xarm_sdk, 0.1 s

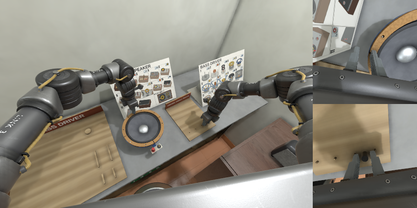R 485 -389 32, 0 0 -100, 37 -93 0, 26. L 589 64 128, 0 0 -100, -91 -42 0, 26. Base. Camera 123 -11 761, 61 -9 -79, -15 -99 0
right.set_servo_cartesian([485.0, -388.8, 31.9, -179.9, -0.1, 21.6])
right.set_gripper_position(198)
left.set_servo_cartesian([589.0, 63.5, 127.7, 179.9, 0.1, -65.1])
left.set_gripper_position(202)
base.move(0.0, 0.0, 0.0)

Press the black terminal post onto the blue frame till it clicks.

right.set_servo_cartesian([485.1, -389.0, 29.6, -179.9, -0.2, 21.6])
right.set_gripper_position(0)
left.set_servo_cartesian([589.7, 63.5, 124.8, 180.2, 0.0, -65.1])
left.set_gripper_position(201)
